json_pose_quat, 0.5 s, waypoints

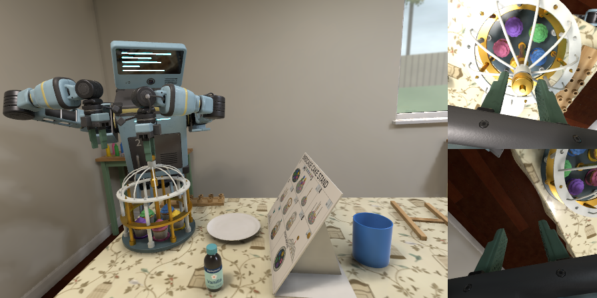R 396 -202 342, -1 0 -100, 69 72 0, 46. L 514 -16 300, 0 0 -100, -97 23 0, 39. Base. Camera 1389 22 470, -95 26 -19, 27 96 -6
{"right": {"position": [0.396, -0.202, 0.342], "rotation": [0.006, -0.372, -0.928, 0.000], "gripper": 0.046}, "left": {"position": [0.514, -0.016, 0.300], "rotation": [0.003, 0.619, -0.786, 0.000], "gripper": 0.039}, "base": [0.000, 0.000, 0.000]}

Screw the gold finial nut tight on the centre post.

{"right": {"position": [0.396, -0.202, 0.343]}, "left": {"position": [0.514, -0.016, 0.299], "rotation": [0.003, 0.617, -0.787, 0.000], "gripper": 0.029}}
